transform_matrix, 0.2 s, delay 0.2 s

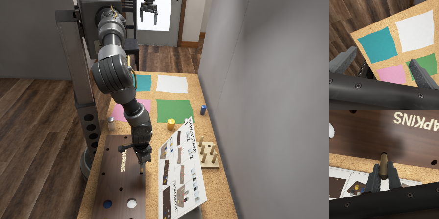R 80 -626 104, 0 0 -100, -8 100 0, 15. L 420 290 447, 0 0 -100, 57 -82 0, 110. Base. Camera -81 -1175 934, 32 69 -65, 92 -37 6
right matrix: -0.997 -0.082 0.004 0.080 -0.081 0.997 0.004 -0.626 -0.004 0.003 -1.000 0.104; gripper: 0.015
left matrix: 0.818 0.575 -0.002 0.420 0.575 -0.818 0.004 0.290 0.001 -0.004 -1.000 0.447; gripper: 0.110
base: 0.000 0.000 0.000

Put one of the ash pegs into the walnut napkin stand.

right matrix: -0.997 -0.081 0.003 0.080 -0.081 0.997 0.004 -0.627 -0.004 0.003 -1.000 0.099; gripper: 0.001
left matrix: 0.818 0.575 -0.002 0.420 0.575 -0.818 0.004 0.290 0.001 -0.005 -1.000 0.447
